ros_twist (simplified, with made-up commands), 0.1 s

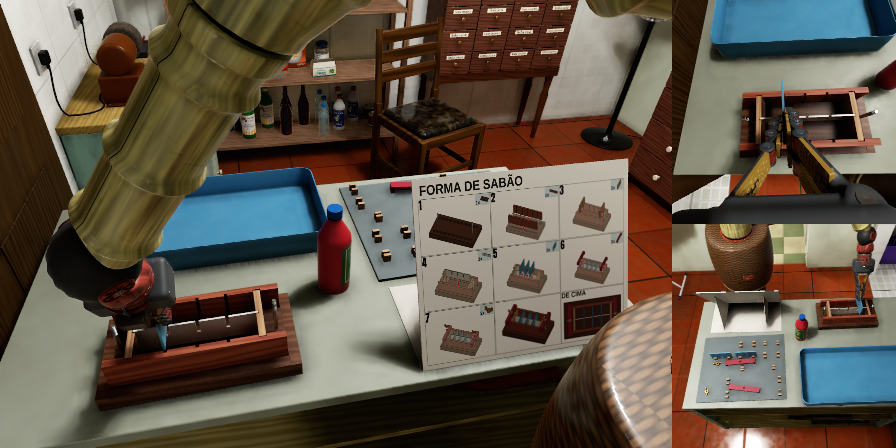R 537 517 140, 53 -12 -84, -23 -97 0, 2. Base. Camera -14 502 678, 71 -35 -61, -44 -90 1

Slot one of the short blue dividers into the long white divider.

twist: {linear: {x: 0.005, y: 0.008, z: -0.022}, angular: {x: 0.00, y: 0.00, z: 0.00}}
gripper: {position: 0.000}
cmd_vel: {linear: {x: 0.000, y: 0.000}, angular: {z: 0.00}}
